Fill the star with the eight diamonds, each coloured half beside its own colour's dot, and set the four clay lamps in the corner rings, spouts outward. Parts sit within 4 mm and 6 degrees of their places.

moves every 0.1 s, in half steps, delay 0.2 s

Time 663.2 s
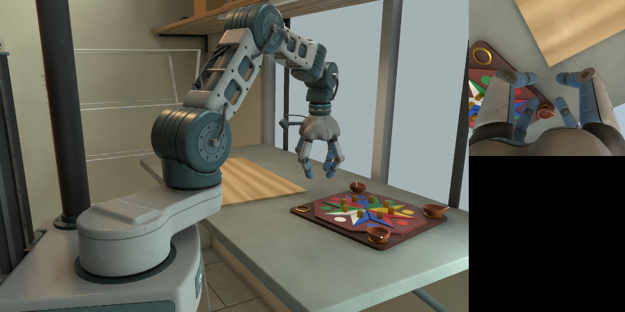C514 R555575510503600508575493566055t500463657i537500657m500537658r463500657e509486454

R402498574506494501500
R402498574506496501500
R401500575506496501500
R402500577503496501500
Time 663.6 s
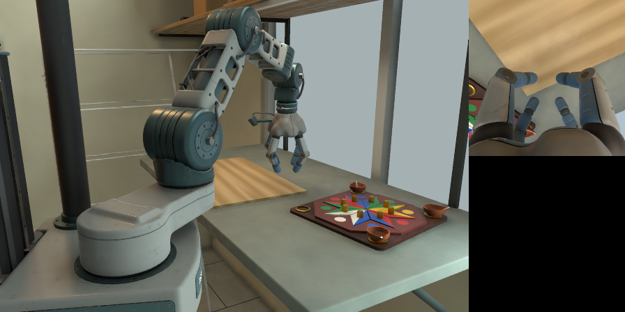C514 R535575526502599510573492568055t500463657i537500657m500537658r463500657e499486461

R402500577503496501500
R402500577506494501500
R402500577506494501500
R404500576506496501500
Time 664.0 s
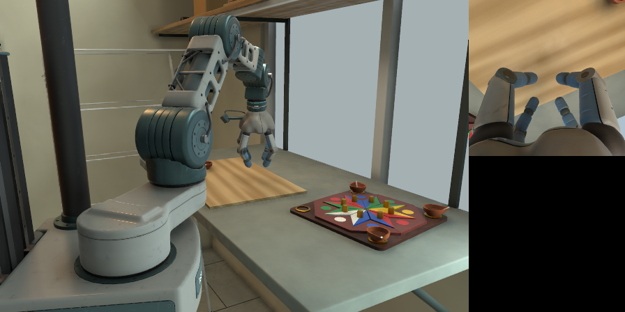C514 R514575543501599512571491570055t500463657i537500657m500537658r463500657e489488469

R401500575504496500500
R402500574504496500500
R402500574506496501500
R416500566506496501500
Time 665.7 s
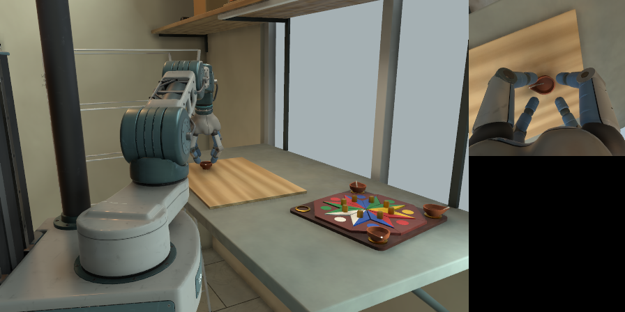C514 R474580575499598519567487573055t500463657i537500657m500537658r463500657e468512491

R500522500
hold
hold
hold
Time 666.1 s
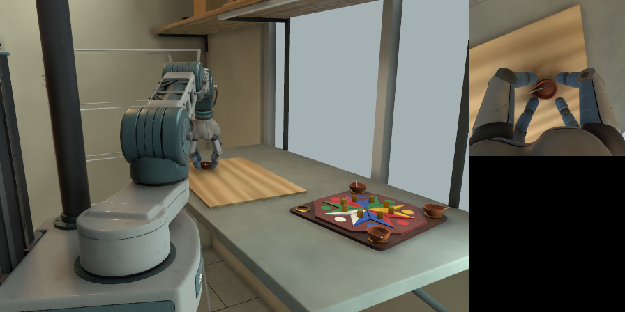C514 R474585575499598519568487572055t500463657i537500657m500537658r463500657e468513491

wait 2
R499504498t500504500i496500500m500495500r505500500
R499506498
Rt500504500m500495500
Rt500504500i496500500m500495500r505500500
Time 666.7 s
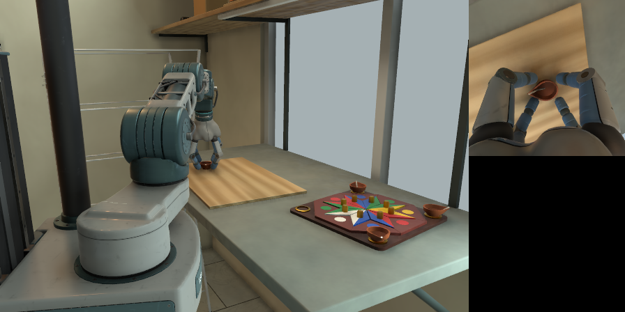C514 R474585575499598519568487572054t500464657i536500657m500536658r464500657e468513491

Rt500504500m500495500
Rt500504500i496500500m500495500r505500500
Rt500501500i499500500m500498499r502500499
Rt500503498i494500498m500493497r506500497
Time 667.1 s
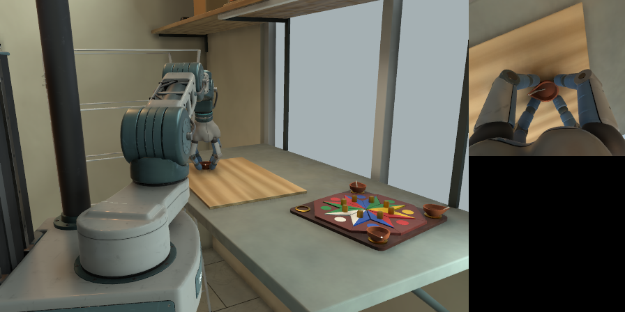C514 R474586575499598519568487572042t500469657i531500657m500530658r470500658e468513491

Rt500504498i493500497m500492496r508500497
R500494500
R502484499m500493498r507500498
R504474495500504500500
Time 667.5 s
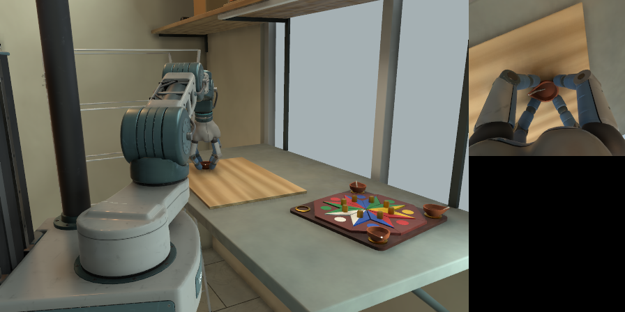C514 R473586575499598519568487572040t500470657i530500657m500529657r471500657e468513491

R511466484500508500500
R522462467500518500500
R536460445501528502500
R550470422500538500500e508410441
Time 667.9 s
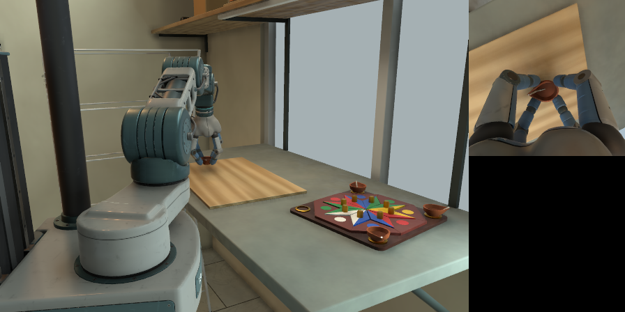C514 R475580573500598519571486569040t500470657i530500657m500529657r471500657e468509490

R563482405498548501500e507414432
R567494395498554501500
R572498392498556501500
R574500388497556499500
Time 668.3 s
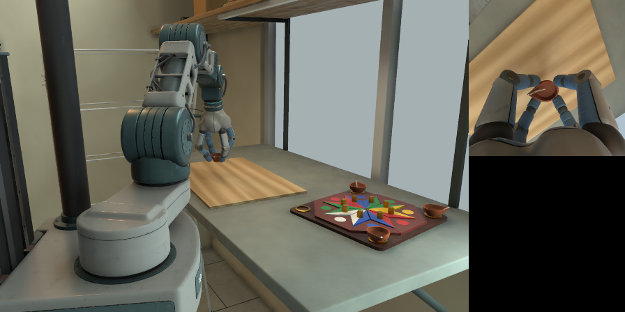C514 R486575556505598519588487545040t500470657i530500657m500529657r471500657e470491478

R571502390497554499500
R571502390497554499500
R572500392497556499500
R572500392498556501500
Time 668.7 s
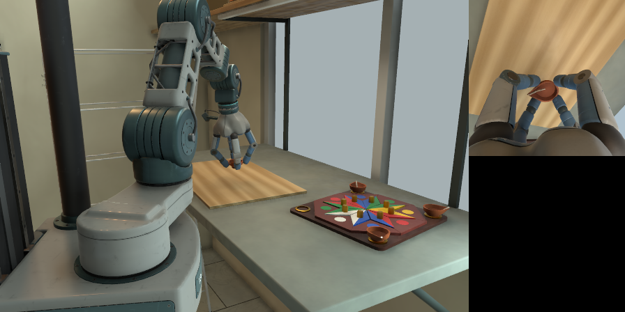C514 R502575533512598515599487507040t500470657i530500657m500529657r471500657e473480463

R573500394498554501500
R573500394497554499500
R573500394497556499500
R570500393498556501500
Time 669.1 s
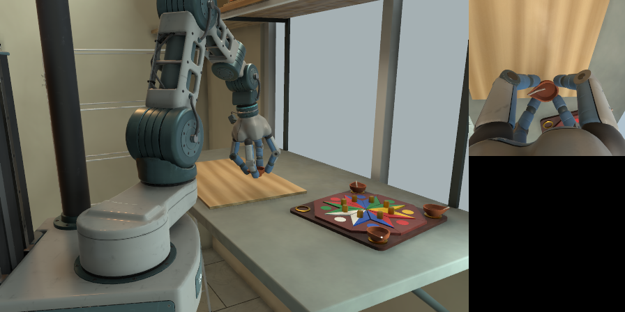C514 R517575510517598509594487467040t500470657i530500657m500529657r471500657e476474451

R573500394498554501500
R568504401499550498500
R558512415499544498500
R543520436498534501500
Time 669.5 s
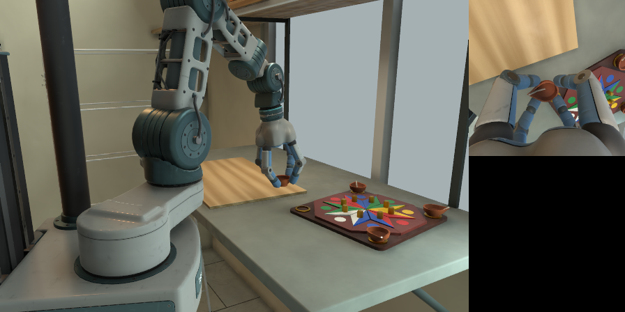C514 R532575488519598502574487433040t500470657i530500657m500529657r471500657e480472442

R530524458498522501500
R516524476499512498500
R505524490
R501518497
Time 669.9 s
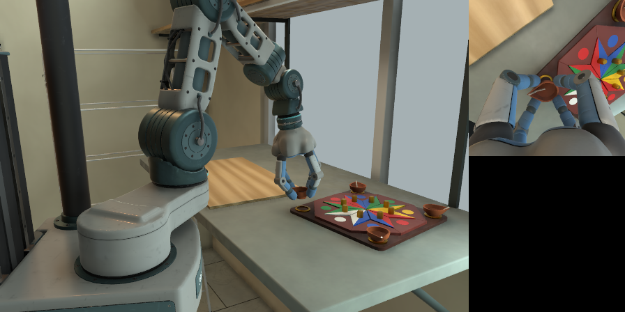C514 R540580475518598497557487419040t500470657i530500657m500529657r471500657e485472439

R500512500500500500500
R500506500
hold
hold
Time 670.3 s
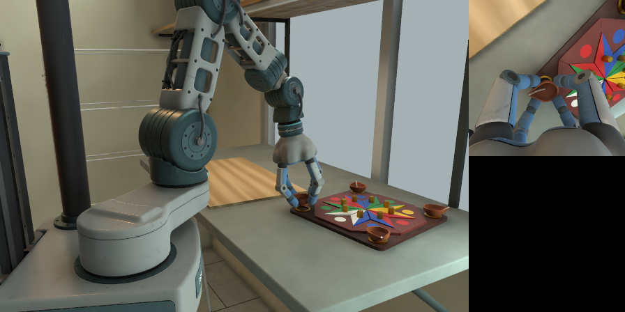C514 R541583475519598497556487418040t500470657i530500657m500529657r471500657e487472441

hold
R499502503
R500506504
R500510504
R501514502
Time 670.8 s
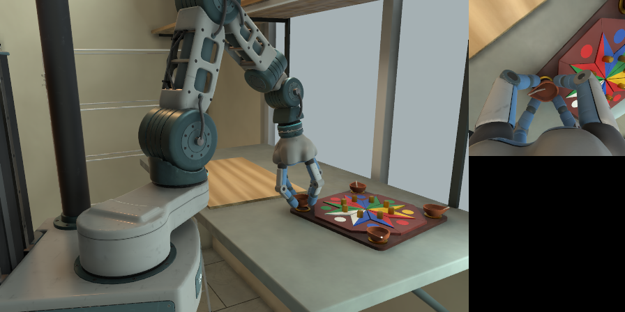C514 R541584475519598497556487418040t500470657i530500657m500529657r471500657e487472441

R500512500
R499508498i494499498r507499497
hold
R500502500i494499498r507499497
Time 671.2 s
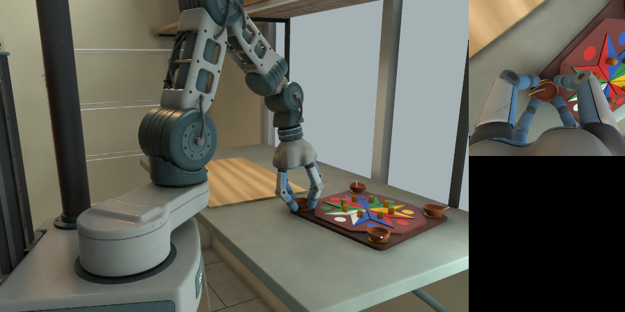C514 R541586475519598497556487418040t500470657i530500657m500529657r471500657e488473442

Ri494499498r507499497
Ri494499499r507499498
Ri494499498r507499498
Rt500502500i497499499m500497499r503499499
R500498500t500501500i500500499m500499500r500500499
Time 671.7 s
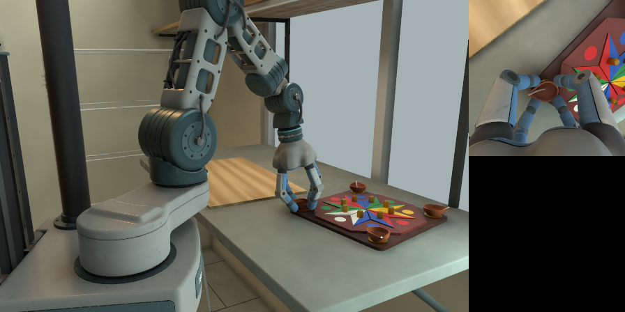C514 R541586475519598497556487418040t500470657i530500657m500529657r471500657e489473443

R500496500t500498500i502500500m500502500r498500500
R502494499t500496500i504500500m500504500r496500500
R502490499t500495500i504500500m500505500r496500500
R500484500t500497500i502500500
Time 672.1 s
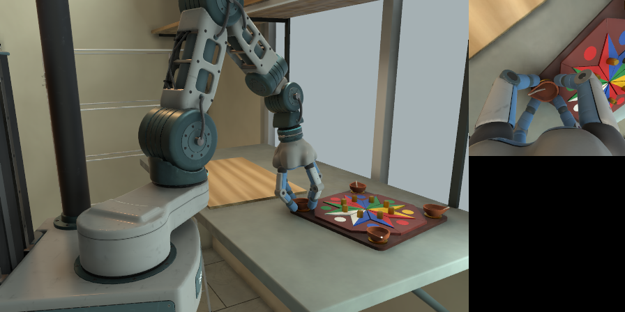C514 R541586475519598497556487418043t500468657i532500657m500531658r469500657e488473442

R499486498t500498500i502500500m500504500r497500500
R499492498
Rt500499500i502500500r498500500
R500500500t500499500
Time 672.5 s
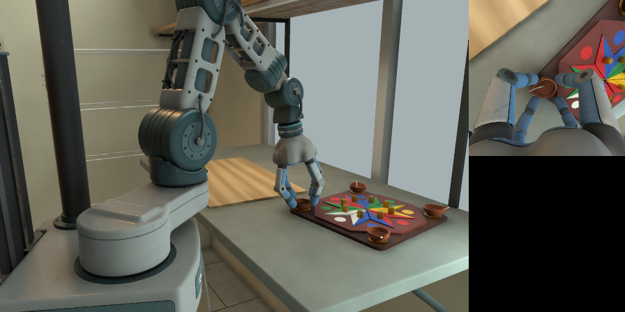C514 R541583475519598497556487418052t500464657i535500657m500536658r465500657e487473441

hold
R500498500
R500488500
R500474500
R500450500
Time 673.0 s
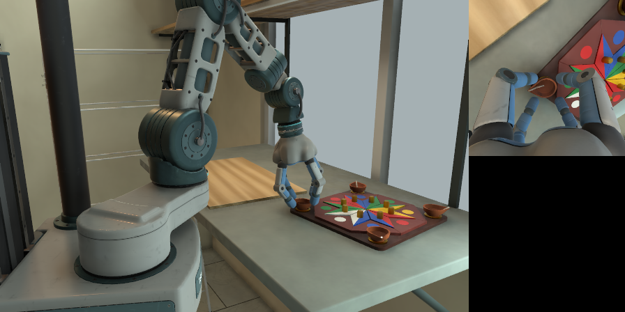C514 R541583475519598497556487418055t500463657i537500657m500537658r464500657e487473441

R500428500
R500416500
R500420500
R500440500e478498488
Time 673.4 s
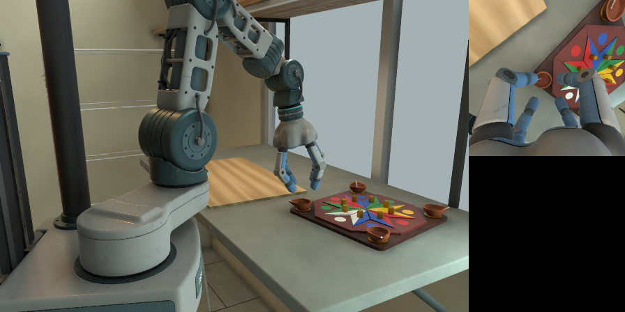C514 R541571475519598497556487418055t500463657i537500657m500537658r464500657e483471437

R500462500
R500482500
hold
hold
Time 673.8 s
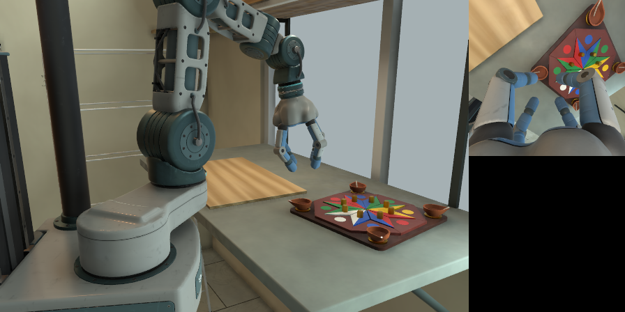C514 R541560475519598497556487418055t500463657i537500657m500537658r464500657e478470433

hold
hold
hold
hold
